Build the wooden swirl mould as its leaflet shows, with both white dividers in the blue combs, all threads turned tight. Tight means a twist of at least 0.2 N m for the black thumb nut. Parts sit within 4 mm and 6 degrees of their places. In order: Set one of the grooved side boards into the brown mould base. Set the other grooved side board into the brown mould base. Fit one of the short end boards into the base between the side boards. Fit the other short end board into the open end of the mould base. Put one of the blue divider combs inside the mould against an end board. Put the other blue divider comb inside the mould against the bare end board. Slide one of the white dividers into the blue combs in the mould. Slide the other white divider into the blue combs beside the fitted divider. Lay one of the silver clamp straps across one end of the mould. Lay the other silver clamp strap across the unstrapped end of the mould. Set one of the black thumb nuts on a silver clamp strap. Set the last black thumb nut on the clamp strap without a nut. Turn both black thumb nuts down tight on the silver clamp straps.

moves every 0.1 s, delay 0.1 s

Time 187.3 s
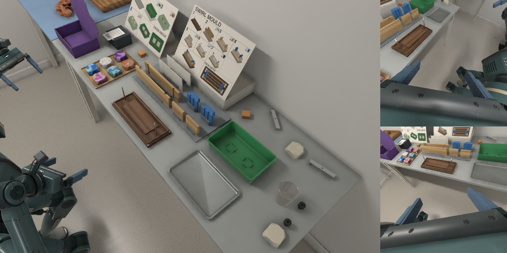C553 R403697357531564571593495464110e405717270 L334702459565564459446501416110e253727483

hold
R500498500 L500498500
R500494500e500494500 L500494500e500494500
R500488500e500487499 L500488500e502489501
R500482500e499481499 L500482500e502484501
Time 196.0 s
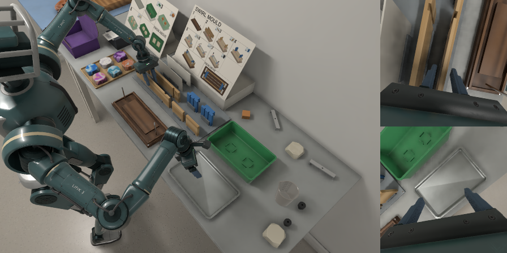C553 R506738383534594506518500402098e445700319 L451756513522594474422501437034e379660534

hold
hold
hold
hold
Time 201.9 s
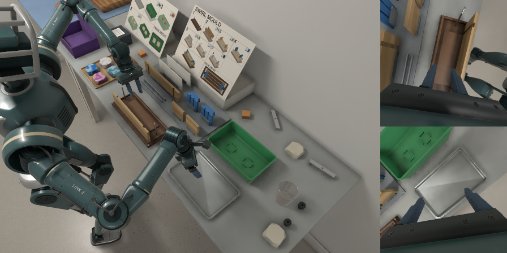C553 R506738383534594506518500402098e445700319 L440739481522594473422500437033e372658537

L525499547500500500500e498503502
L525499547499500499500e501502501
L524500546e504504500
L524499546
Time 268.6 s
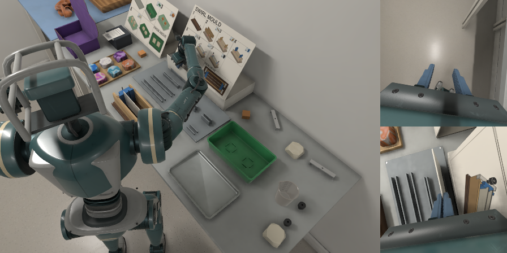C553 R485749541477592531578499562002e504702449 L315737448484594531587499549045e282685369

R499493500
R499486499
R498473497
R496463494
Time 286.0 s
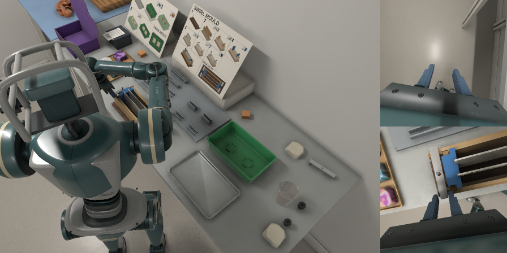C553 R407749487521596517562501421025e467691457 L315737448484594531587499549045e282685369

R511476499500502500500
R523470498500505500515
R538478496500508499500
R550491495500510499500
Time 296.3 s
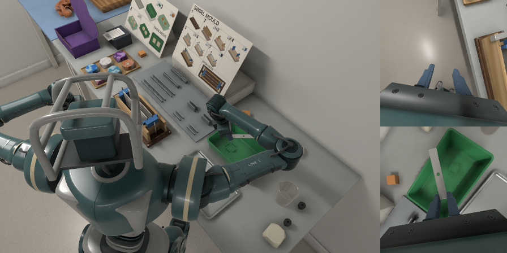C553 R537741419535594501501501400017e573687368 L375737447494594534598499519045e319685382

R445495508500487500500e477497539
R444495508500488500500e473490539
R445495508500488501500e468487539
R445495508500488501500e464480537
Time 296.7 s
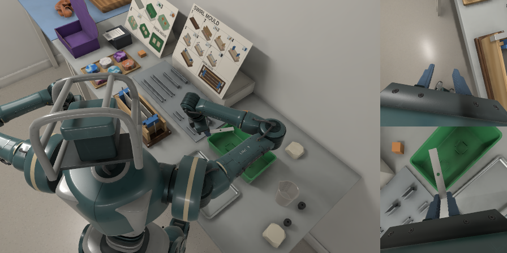C553 R514739422535593508519501402017e562684385 L375737447494594534598499519045e319685382

R445495508500488500500e462485535
R445494508500488500500e460491532
R445495507499488501500e459494528
R445495507500488501500e454486525
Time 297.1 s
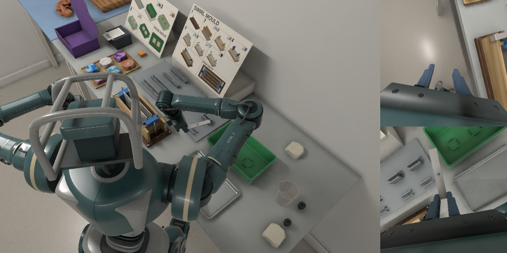C553 R491737426533593513536500407017e544679399 L375737447494594534598499519045e319685382

R445495508500488500500e452486522
R445495508500488500500e453491518
R445495507500488500500
R447496507501488500500
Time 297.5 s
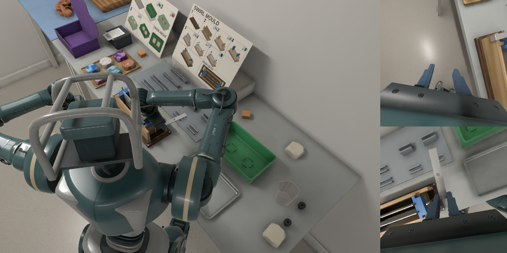C553 R467735429531593518552499415017e523674408 L375737447494594534598499519045e319685382

R453506506501490501500
R463516505500493501500
R479519503500496500500
R493516501500498500500
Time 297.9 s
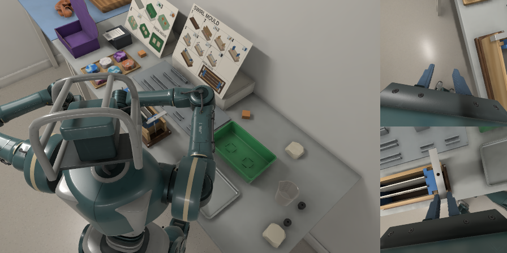C553 R451739432529593522562500421017e508678410 L375737447494594534598499519045e319685382

R499510500
hold
hold
hold
R502502499500500501500
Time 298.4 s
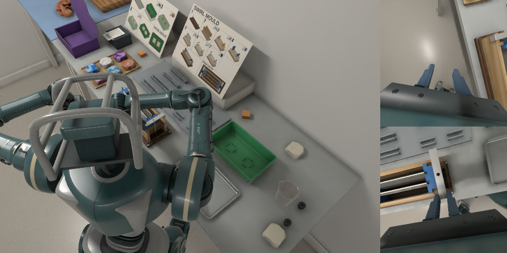C553 R451742432528593522562500422017e508679410 L375737447494594534598499519045e319685382

R502505499500501501500
R502508499
R500509499
R500511500
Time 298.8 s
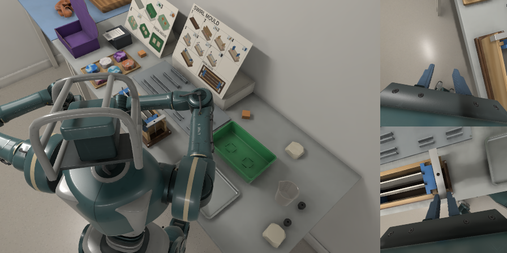C553 R452745431528594522561500421017e509681411 L375737447494594534598499519045e319685382

R500513500
R500511500
R500508500
R500504500
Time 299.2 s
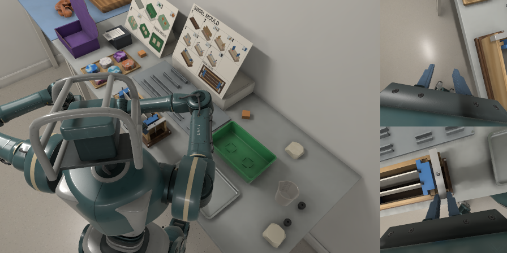C553 R452749431528594522561500421017e508683411 L375737447494594534598499519045e319685382

hold
hold
R500502500500500501510
R500502500500500501508
R501502500
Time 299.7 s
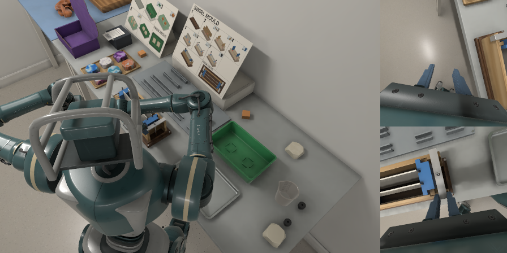C553 R451750431527594522561501421023e509683411 L375737447494594534598499519045e319685382

hold
R501501500
R501495500
R503488499499499500500
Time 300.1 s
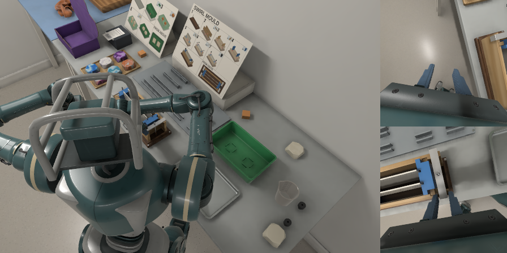C553 R451749431527594522561501421025e509683411 L375737447494594534598499519045e319685382

R510477497499497500500
R520471494499494500525
R534478490498490500500
R544491486497487500500
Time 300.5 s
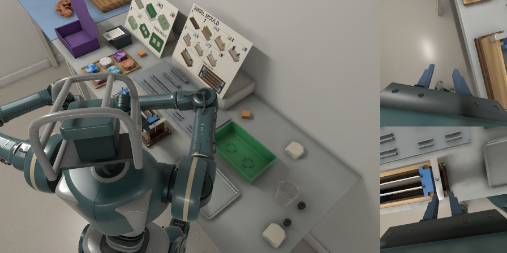C553 R457740429525594522567500425033e519677409 L375737447494594534598499519045e319685382

R549498484497485500500
R551500484497484500500
R552500484496484500500
R551500484496485500500
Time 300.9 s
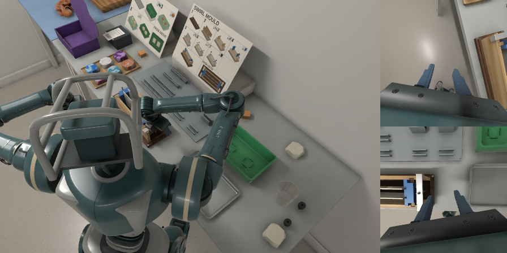C553 R479739422520595523582497442050e544676399 L375737447494594534598499519045e319685382

R551500484496485499500
R551500483497485499500e548499455
R551500482497485499500e545499449
R550500481496485499500
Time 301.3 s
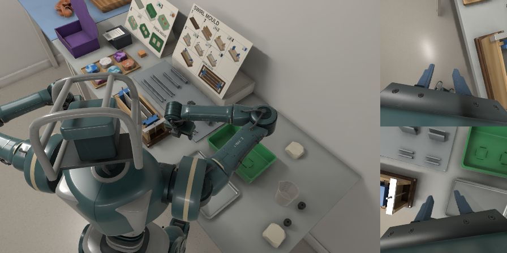C553 R500739415515596522593494463050e565676380 L375737447494594534598499519045e319685382

R551500481496485499500
R551500480496485500500
R551500478496485500500
R550500477496485499500
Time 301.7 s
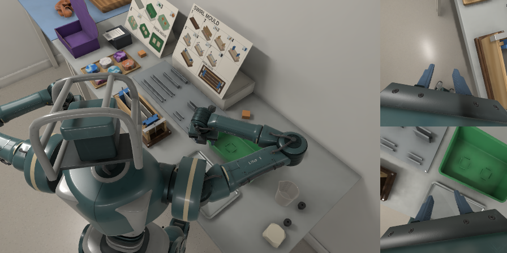C553 R521739406509598519599493485050e579681351 L375737447494594534598499519045e319685382

R550500476497485499500
R550500475497485499500
R549500474496486499500
R548500474496486499500
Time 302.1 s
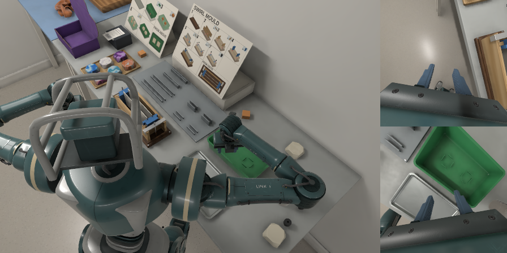C553 R542739395506598517600493507050e581686322 L375737447494594534598499519045e319685382

R547500473496485499500
R548499471496485499500e486512455
R547500471496485500500e485514463
R546500471496485500500
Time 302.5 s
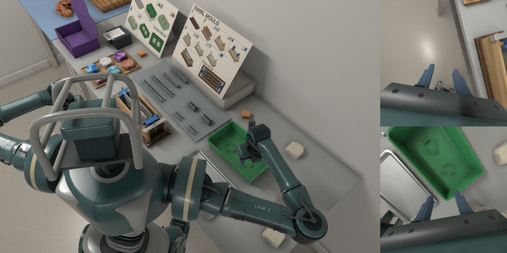C553 R562739384503599513596494528050e575692302 L375737447494594534598499519045e319685382

R545500470496485499500
R545500470496485499500
R545499470496485500500e491503484
R545500470497485500500e492503487
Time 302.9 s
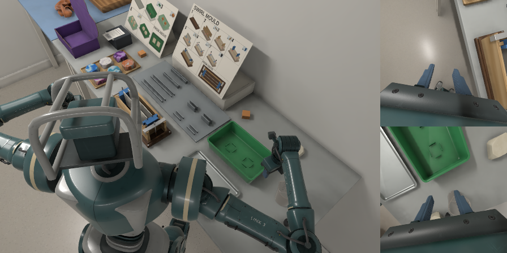C553 R581739371500600508587496549050e570693293 L375737447494594534598499519045e319685382

R545502470497485500500e494503491
R544504471497486499500e497500496
R541515473496487499500e498500497
R536526476497488500500
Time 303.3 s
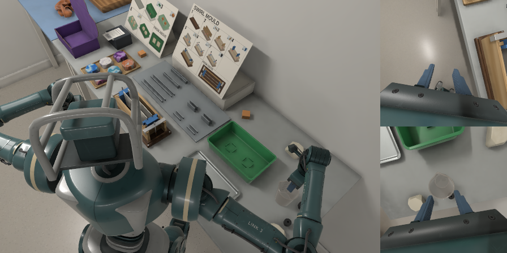C553 R601741359499600504575498566050e568694290 L375737447494594534598499519045e319685382

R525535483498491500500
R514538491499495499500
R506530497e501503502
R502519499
